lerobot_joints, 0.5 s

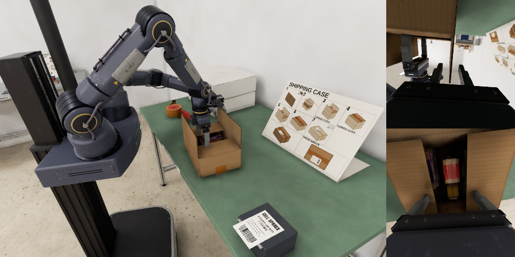R joints -25 59 -2 96 -28 37 39, 449 -6 112, 0 0 -100, 16 -99 0, 110. L joints 57 90 67 78 -14 54 78, 555 116 172, 16 -98 -14, 99 16 0, 39. Torso joints 586. Base. Camera 356 -847 621, 6 88 -48, 99 -11 -9
{"right_j1.pos": -25.1, "right_j2.pos": 58.6, "right_j3.pos": -2.1, "right_j4.pos": 96.0, "right_j5.pos": -28.2, "right_j6.pos": 37.2, "right_j7.pos": 38.9, "right_grip.pos": 100, "left_j1.pos": 56.5, "left_j2.pos": 89.8, "left_j3.pos": 67.4, "left_j4.pos": 77.6, "left_j5.pos": -14.0, "left_j6.pos": 53.9, "left_j7.pos": 78.4, "left_grip.pos": 36, "t1.pos": 586.2, "forward.pos": 0.0, "left.pos": 0.0, "turn_left.pos": 0.0}

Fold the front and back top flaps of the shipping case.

{"right_j1.pos": -25.0, "right_j2.pos": 58.8, "right_j3.pos": -2.1, "right_j4.pos": 95.9, "right_j5.pos": -28.2, "right_j6.pos": 36.9, "right_j7.pos": 38.9, "right_grip.pos": 100, "left_j1.pos": 56.6, "left_j2.pos": 90.3, "left_j3.pos": 67.1, "left_j4.pos": 77.3, "left_j5.pos": -14.0, "left_j6.pos": 54.1, "left_j7.pos": 77.9, "left_grip.pos": 0, "t1.pos": 586.0, "forward.pos": 0.0, "left.pos": 0.0, "turn_left.pos": 0.0}
